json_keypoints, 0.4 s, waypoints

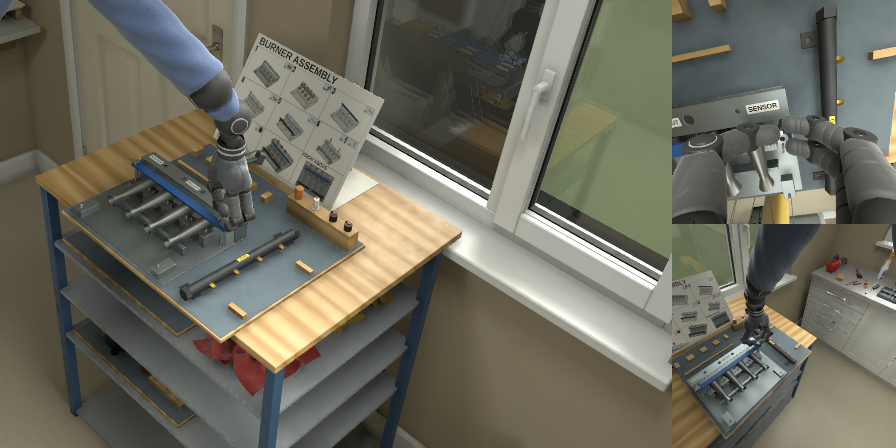R 345 -918 987, 0 0 -100, -88 -48 0, 3, tips 0 -16 159, 15 7 158, -15 13 161. Base. Camera -1074 -880 2131, 77 -15 -62, -10 -99 12
{"arm": {"points": [345.3, -918.4, 1106.8, 355.7, -912.8, 986.8, 335.2, -923.9, 986.8], "thumb": [0.0, -16.0, 159.2], "index": [15.2, 7.0, 158.0], "middle": [-15.2, 12.7, 160.6]}, "base": [0.0, 0.0, 0.000]}

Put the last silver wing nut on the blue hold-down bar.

{"arm": {"points": [345.0, -917.7, 1102.9, 354.0, -912.8, 982.9, 336.4, -922.4, 982.9], "thumb": [0.0, -11.6, 156.7], "index": [15.2, 7.3, 158.1], "middle": [-15.2, 5.8, 156.7]}, "base": [0.0, -0.9, -0.001]}
